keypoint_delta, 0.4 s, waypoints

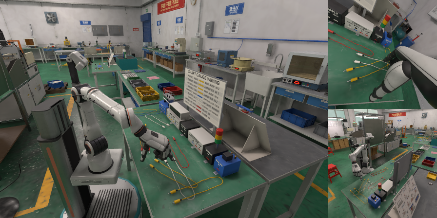R -31 603 676, 0 100 0, 100 0 4, 97, tips 21 -16 175, 22 143 178, 8 62 106, -14 57 94, -31 55 85. Base. Camera 1554, 0 42 91, 100 0 0

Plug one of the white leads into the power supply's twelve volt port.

R526512537482482529454510523t500511501i500490500m500500500r500500500l501501500
